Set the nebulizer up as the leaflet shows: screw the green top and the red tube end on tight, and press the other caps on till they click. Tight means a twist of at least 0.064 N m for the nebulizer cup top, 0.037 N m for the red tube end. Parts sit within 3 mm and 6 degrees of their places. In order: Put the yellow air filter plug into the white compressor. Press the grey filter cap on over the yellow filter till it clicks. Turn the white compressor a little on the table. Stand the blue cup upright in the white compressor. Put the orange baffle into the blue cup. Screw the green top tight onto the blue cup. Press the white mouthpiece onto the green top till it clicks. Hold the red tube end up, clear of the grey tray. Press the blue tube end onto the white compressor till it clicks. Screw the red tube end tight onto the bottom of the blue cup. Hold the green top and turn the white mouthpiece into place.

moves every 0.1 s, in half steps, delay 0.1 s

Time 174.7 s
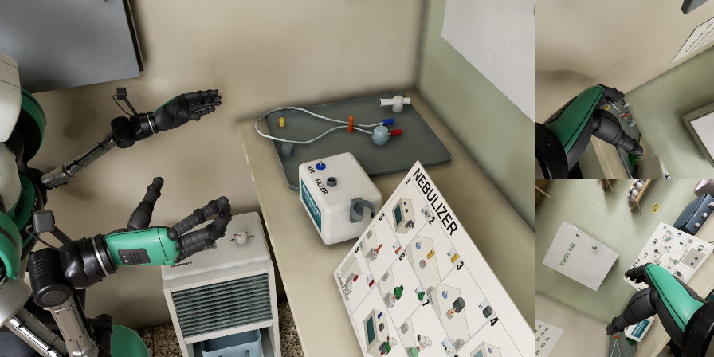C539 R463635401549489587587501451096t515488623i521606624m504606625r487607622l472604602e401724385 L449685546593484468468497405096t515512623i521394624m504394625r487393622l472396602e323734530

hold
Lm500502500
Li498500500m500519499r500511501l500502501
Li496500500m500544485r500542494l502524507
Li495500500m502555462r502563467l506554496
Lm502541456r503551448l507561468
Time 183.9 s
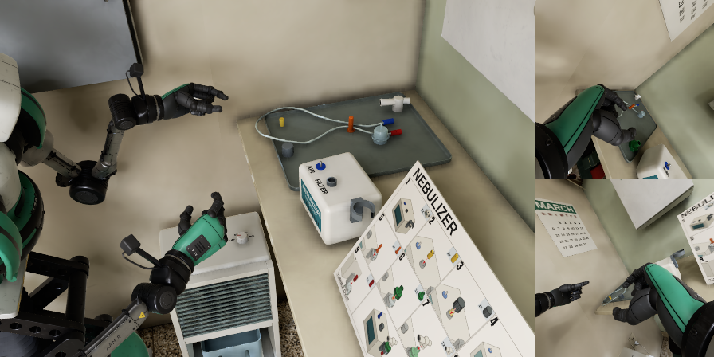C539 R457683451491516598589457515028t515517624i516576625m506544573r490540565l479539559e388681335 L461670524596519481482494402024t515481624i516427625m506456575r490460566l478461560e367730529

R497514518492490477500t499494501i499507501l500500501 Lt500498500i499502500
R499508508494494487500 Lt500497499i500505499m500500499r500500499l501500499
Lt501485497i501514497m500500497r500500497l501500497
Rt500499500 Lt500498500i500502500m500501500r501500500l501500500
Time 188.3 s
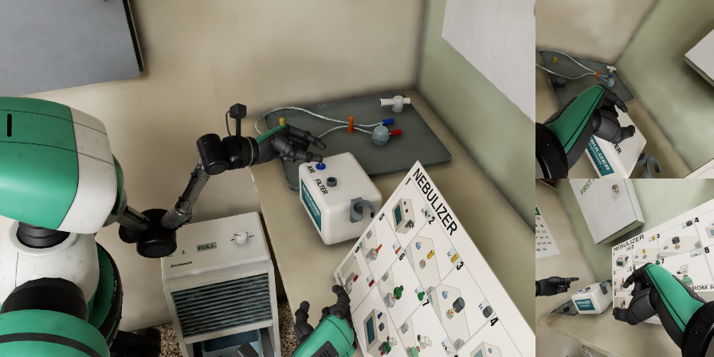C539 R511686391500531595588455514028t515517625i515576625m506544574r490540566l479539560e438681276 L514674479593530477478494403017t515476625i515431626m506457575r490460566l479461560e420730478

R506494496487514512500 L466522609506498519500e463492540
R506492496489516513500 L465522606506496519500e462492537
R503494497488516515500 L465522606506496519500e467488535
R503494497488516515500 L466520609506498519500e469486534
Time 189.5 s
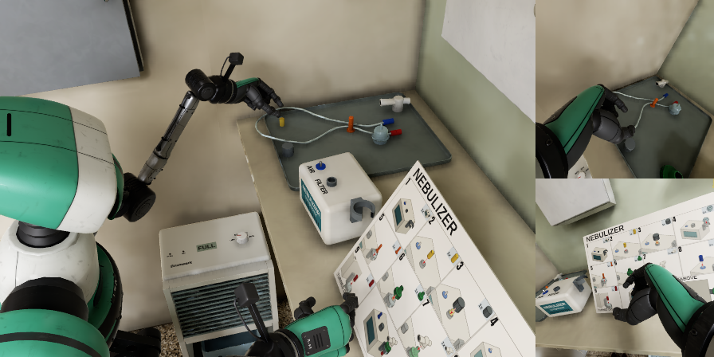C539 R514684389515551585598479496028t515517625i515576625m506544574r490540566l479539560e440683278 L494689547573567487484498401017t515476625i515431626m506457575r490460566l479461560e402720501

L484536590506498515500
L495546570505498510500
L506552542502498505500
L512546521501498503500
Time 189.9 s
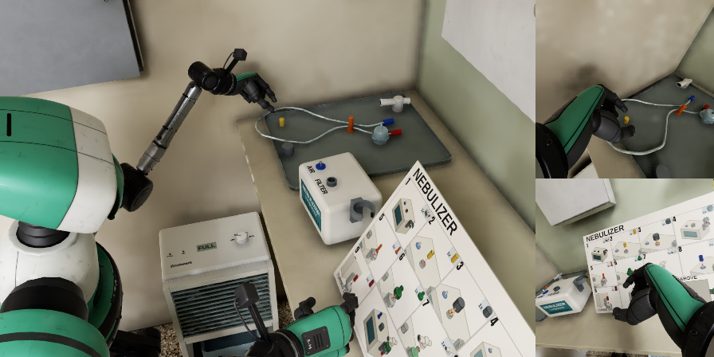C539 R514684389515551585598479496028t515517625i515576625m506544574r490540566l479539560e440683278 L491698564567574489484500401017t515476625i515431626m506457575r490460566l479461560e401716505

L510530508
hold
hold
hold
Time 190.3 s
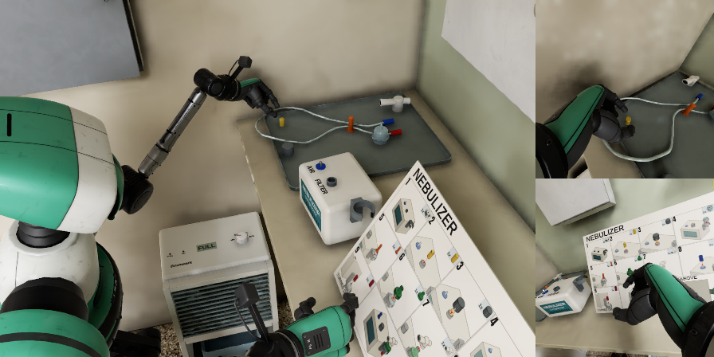C539 R514684389515551585598479496028t515517625i515576625m506544574r490540566l479539560e440683278 L492703566566574490485500401017t515476625i515431626m506457575r490460566l479461560e401717504

hold
L506516506
L514534515
L515542518
L512538513
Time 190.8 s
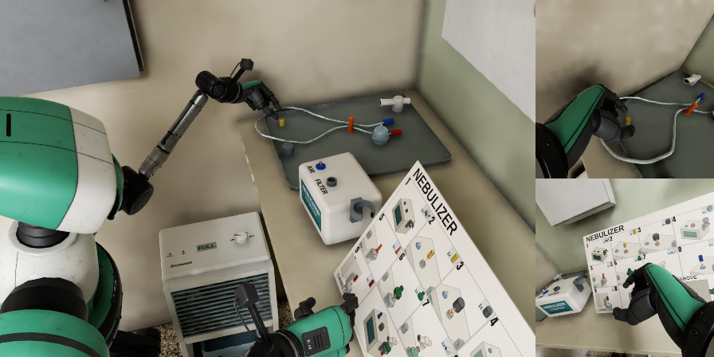C539 R514684389515551585598479496028t515517625i515576625m506544574r490540566l479539560e440683278 L494706568566574490485500401017t515476625i515431626m506457575r490460566l479461560e401717504

L511532506
L508528501
L504516499
hold
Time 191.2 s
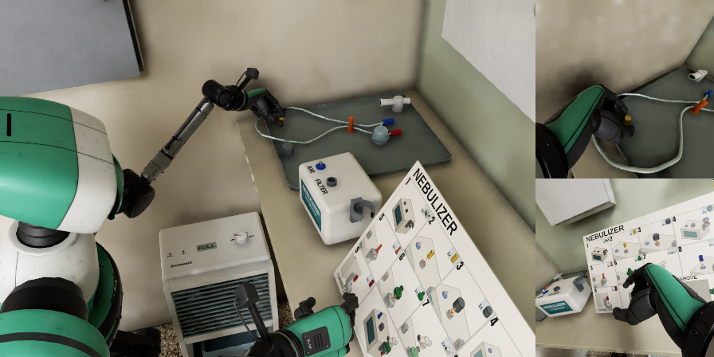C539 R514684389515551585598479496028t515517625i515576625m506544574r490540566l479539560e440683278 L496713569566574490485500401017t515476625i515431626m506457575r490460566l479461560e402719502

hold
Lt501495500i500504500
Lt500492500i500506500
L500500500i500506500
Lt500494500i500507500
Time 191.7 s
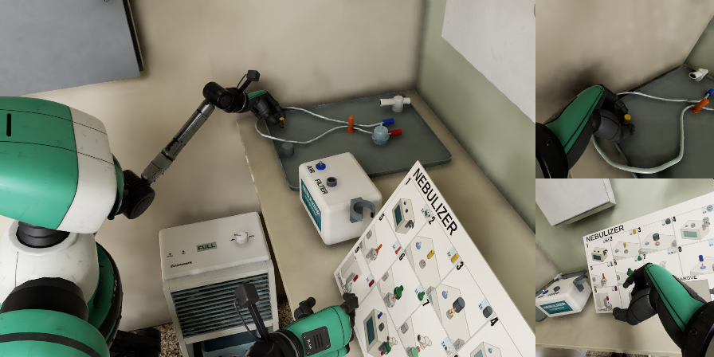C539 R514684389515551585598479496028t515517625i515576625m506544574r490540566l479539560e440683278 L496714569566574490485500401011t515472625i515434626m506457575r490460566l479461560e402719502

Lt500494500i500507500
Lt500494500i501507500
Lt500498499i501503499
Lt500493497i501508497m500500499r500500499l500500499
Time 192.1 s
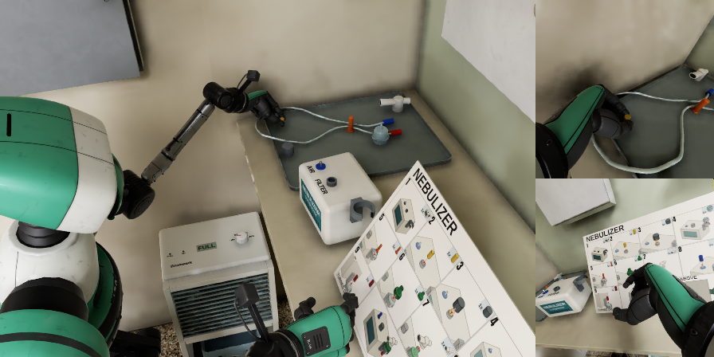C539 R514684389515551585598479496028t515517625i515576625m506544574r490540566l479539560e440683278 L496714569566574490485500401003t515466625i515441627m506457575r490460566l479461560e402719502

Lt501487495i502513495m500500497r500500497l501500497
Lt502484494i503515494
Lm500500497r500500497l501499497
Lt502485495m500500497r500500497l501500498
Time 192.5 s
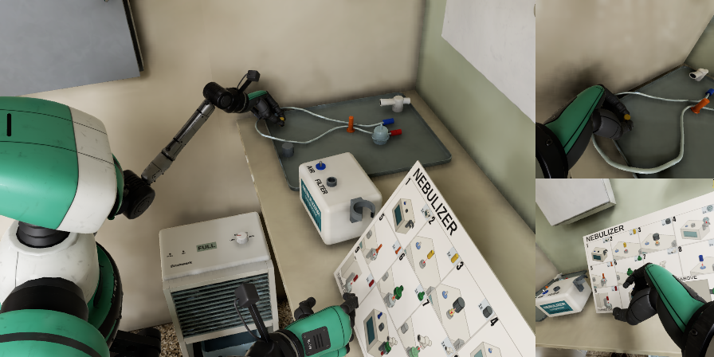C539 R514684389515551585598479496028t515517625i515576625m506544574r490540566l479539560e440683278 L496714569566574490485500401001t515465624i516442626m506456573r490460564l479461558e402719502

Lm500500497l500500498
Li501515495m500500497r500500497l500500498
hold
L501496498m500500497r500499497l500499498
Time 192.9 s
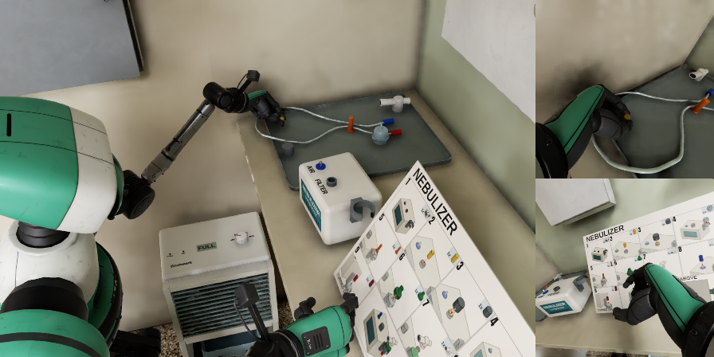C539 R514684389515551585598479496028t515517625i515576625m506544574r490540566l479539560e440683278 L496714569566574490485500401001t515465624i518442626m506456569r490460561l479461555e402719502

L500476494e499492510
L503452486m500500497l500499498
L506438470500504500500m500500497r499499498
L511434455500510500500
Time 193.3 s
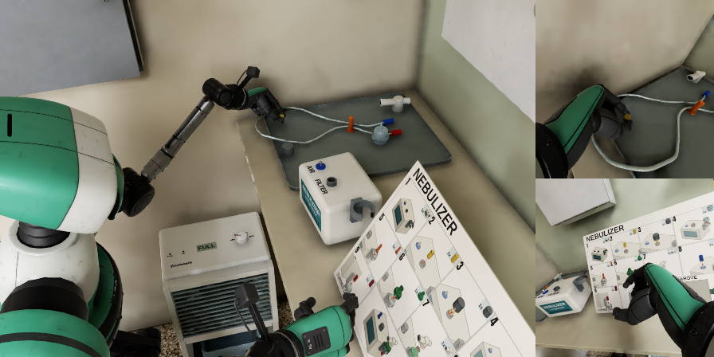C539 R514684389515551585598479496028t515517625i515576625m506544574r490540566l479539560e440683278 L497710568566574490485500401001t515465624i516442626m506456566r490459558l479459552e402718504

L517434434500516500500
L522434419500520500500t503486495m500499499r500498499l500499499
L523434409499522502500
L524436407499522502500
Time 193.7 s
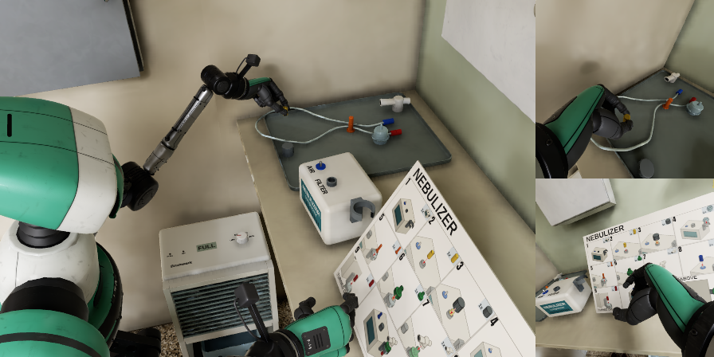C539 R514684389515551585598479496028t515517625i515576625m506544574r490540566l479539560e440683278 L500696555565574484476500403001t515465624i516442626m506456563r490458556l478459551e405715506

L525440405499524502500
L526444401498524499500e525478513
L526450399498526499500
L527456397497526501500
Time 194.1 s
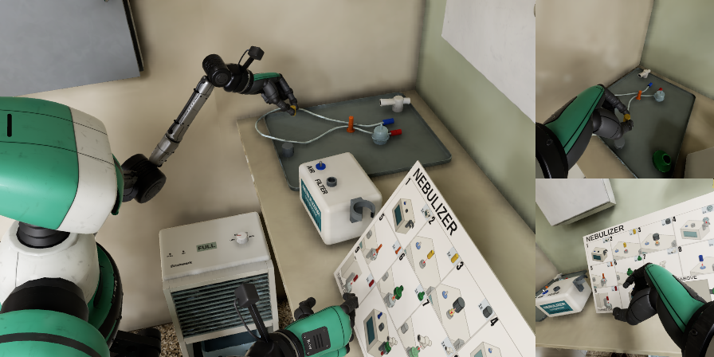C539 R514684389515551585598479496028t515517625i515576625m506544574r490540566l479539560e440683278 L505684535561575474461500408001t516465624i516442626m506455563r490457556l478458551e410711508

L527462397499526502500
L528466393500526500500
L529474392498526499500
L529478392498526499500
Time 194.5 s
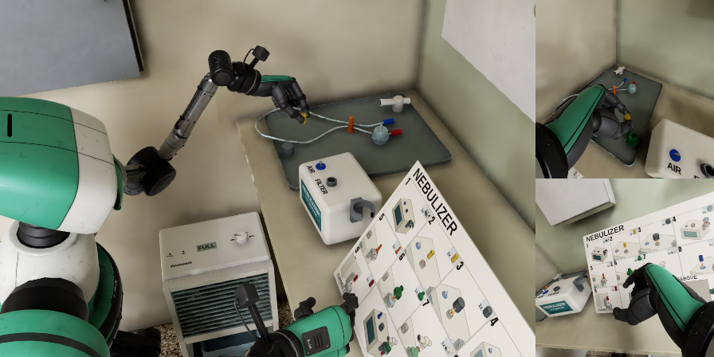C539 R514684389515551585598479496028t515517625i515576625m506544574r490540566l479539560e440683278 L510676513554576463445499417001t516465624i516442626m506455563r490457556l478458551e417707509

L530486390497528501500
L530494390499528502500
L526506399500526500500
L522518412500520500500
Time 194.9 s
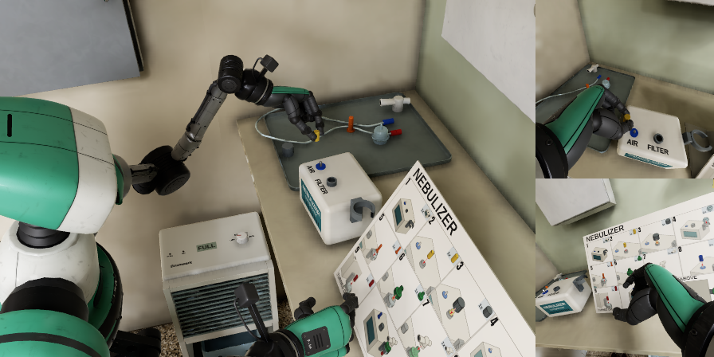C539 R514684389515551585598479496028t515517625i515576625m506544574r490540566l479539560e440683278 L515673492547576454432498427001t516465624i516442626m506455563r490457556l478458551e427705506

L513532443498514499500
L507538473
L503528492
hold
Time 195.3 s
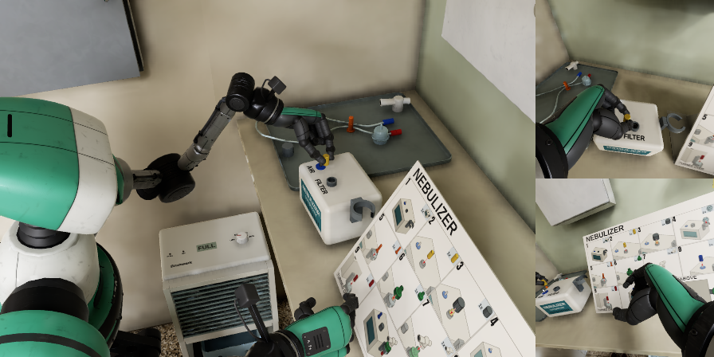C539 R514684389515551585598479496028t515517625i515576625m506544574r490540566l479539560e440683278 L519679476540576448423498437001t516465624i516442626m506455563r490457556l478458551e429709502

hold
L500500500
hold
hold
hold
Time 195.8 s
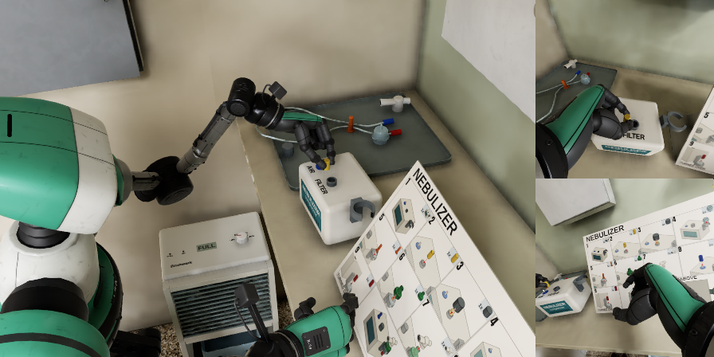C539 R514684389515551585598479496028t515517625i515576625m506544574r490540566l479539560e440683278 L519680476540575448423498437001t516465624i516442626m506455563r490457556l478458551e428710502

L505506485503500497500
L510512472505500493500
L508516471505500493500
L507516481504500495500
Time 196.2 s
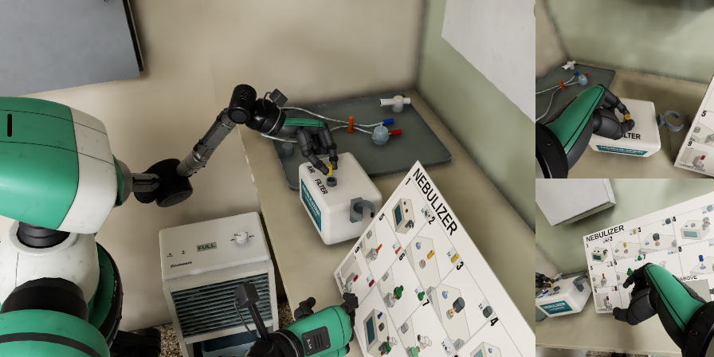C539 R514684389515551585598479496028t515517625i515576625m506544574r490540566l479539560e440683278 L521682473542575450423501437001t516465624i516442626m506455563r490457556l478458551e428711501

L503518492
L501520498
hold
L498506499
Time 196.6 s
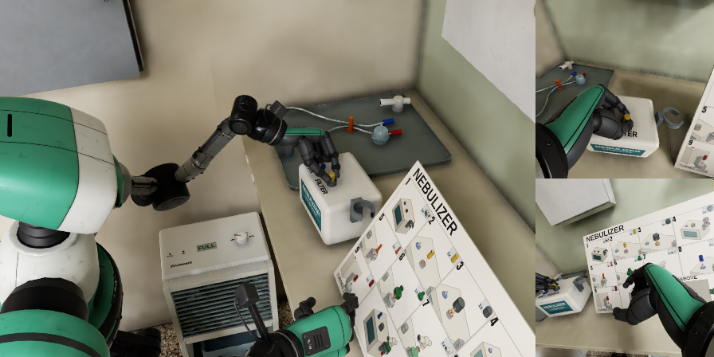C539 R514684389515551585598479496028t515517625i515576625m506544574r490540566l479539560e440683278 L521686471544575451423503437001t516465624i516442626m506455563r490457556l478458551e426713500

hold
hold
Lt501490497i501512495
Lt500497499i500504499
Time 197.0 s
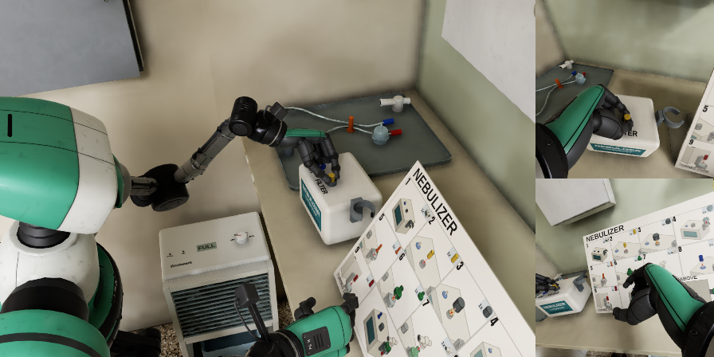C539 R514684389515551585598479496028t515517625i515576625m506544574r490540566l479539560e440683278 L521686471544575451423504437001t516465624i516442626m506455563r490457556l478458551e425713500

Lt500501500i500499500
Lt500501500
Lt500502500i500499500
Lt500503500i500498500
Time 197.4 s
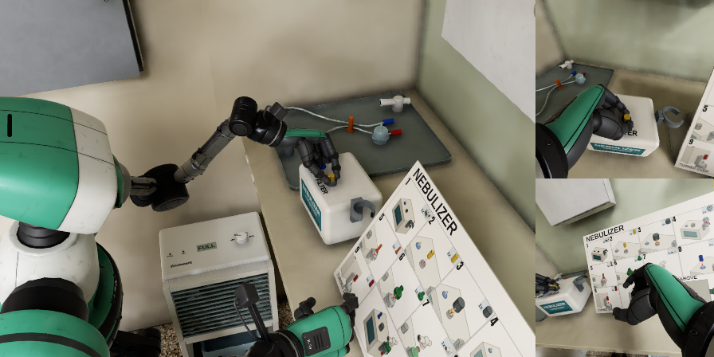C539 R514684389515551585598479496028t515517625i515576625m506544574r490540566l479539560e440683278 L521686471544575451423504437003t515466624i516440626m506455563r490457556l478458551e425713500

Lt500506500i499493499m500500502r500501501l500501501
Lt500509500i499489499r500501502
Lt500506500i499490499m500501507r500502506l501502505
Li500496500m500501504r500501504l501501504
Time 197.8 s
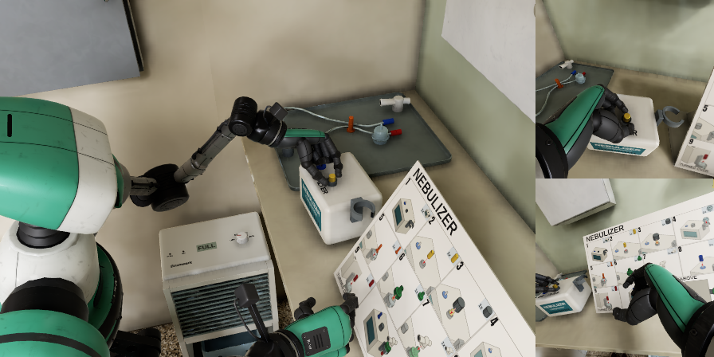C539 R514684389515551585598479496028t515517625i515576625m506544574r490540566l479539560e440683278 L521686471544575451423503437015t515473624i515431625m506455565r490458557l478459552e425713500

Lt500501500i500501500m500501507r500503504l501501506
Lm500500505r500502503
Lm500500505r500501503l500501504
Lr500500502l500500502
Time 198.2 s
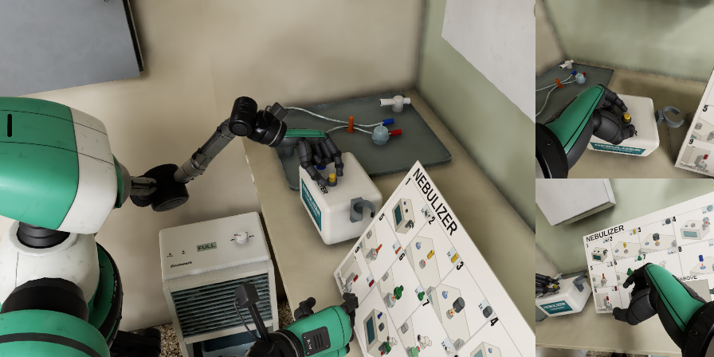C539 R514684389515551585598479496028t515517625i515576625m506544574r490540566l479539560e440683278 L521686471544575451423503437017t515475624i515430625m506457573r490461563l479461558e425713500

Lr500500502
L499496502r500499501
L493480508r500499501
L488464517t500504500i500496500r500499501
L480458527498496499500t500508500i500493500
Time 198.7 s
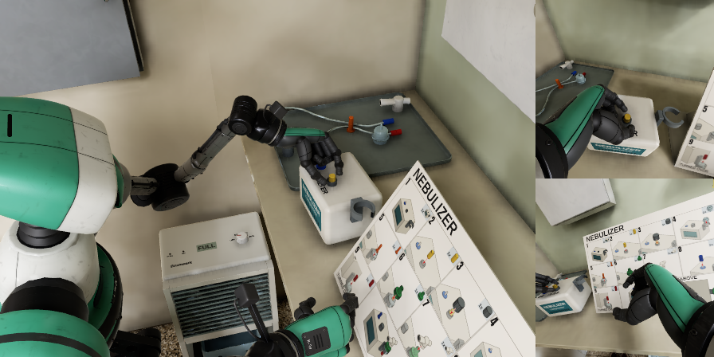C539 R514684389515551585598479496028t515517625i515576625m506544574r490540566l479539560e440683278 L521685471544575451423503437017t515475624i515430625m506457574r490460565l478461560e426713500

L477464536498490499500
L472480556496480501500
L471496572493470502500
L470508581491464501500
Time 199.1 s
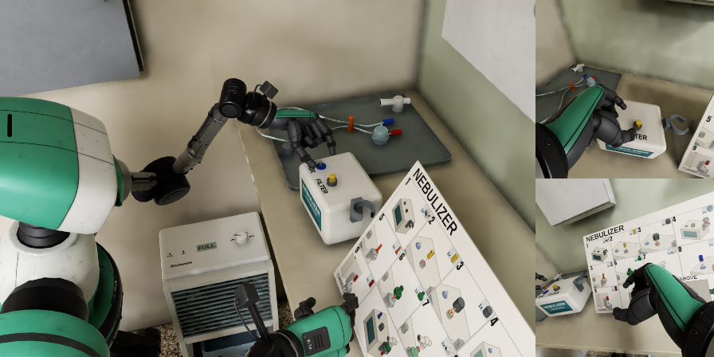C539 R514684389515551585598479496028t515517625i515576625m506544574r490540566l479539560e440683278 L516678479547574453428503431027t515483624i515424625m506456574r490460566l478461560e425710503

L470510581491462501500
L468512580492462499500
L466516581494462500500
L461520582496462499500
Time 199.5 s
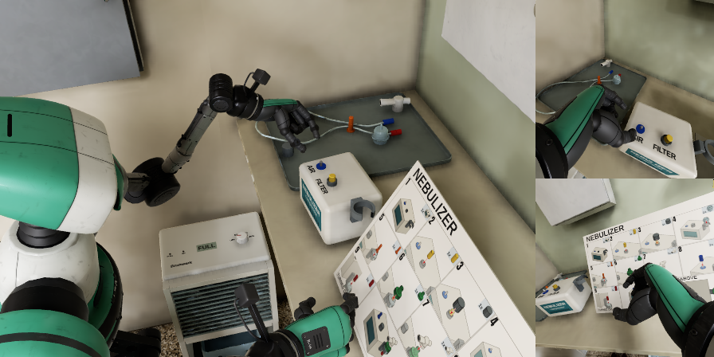C539 R514684389515551585598479496028t515517625i515576625m506544574r490540566l479539560e440683278 L511680497559571462448497415028t515483624i515423625m506456574r490460566l478461560e418713504

L457524580499462497500
L454530579499462497500e445520494
L450536578501462496500e441524488
L446540577506464496500
